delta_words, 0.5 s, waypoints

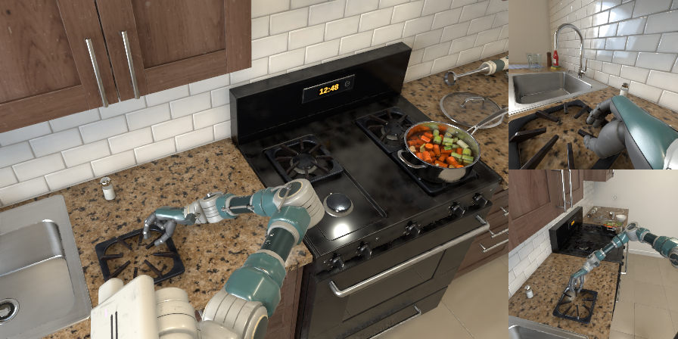R -302 1114 855, -53 78 -34, -80 -31 52, 20, tips 15 30 124, 24 64 125, 6 64 125, -10 40 66, -22 39 59. Base. Camera 1166, 0 70 72, 100 0 0

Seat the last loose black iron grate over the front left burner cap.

R right 2 down 32 away 1 tipaway 0 close 1t500500500i500500500m500499500l500500499 B500500500
